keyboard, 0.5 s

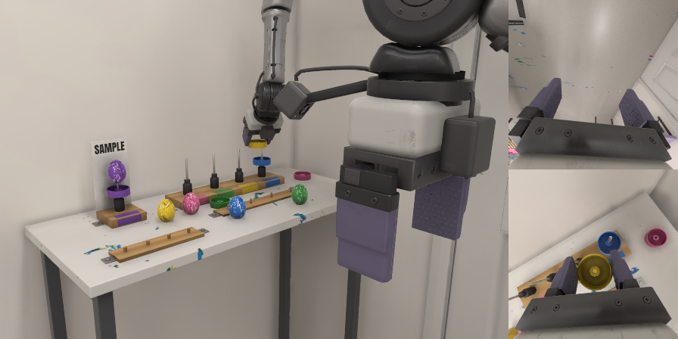R 7 243 1298, -23 73 64, 94 0 34, 53. L 113 135 321, -1 100 0, 73 1 68, 94. Base. Camera 396, 0 25 97, 100 0 0

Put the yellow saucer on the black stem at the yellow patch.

R> a47 r3 w5 x4
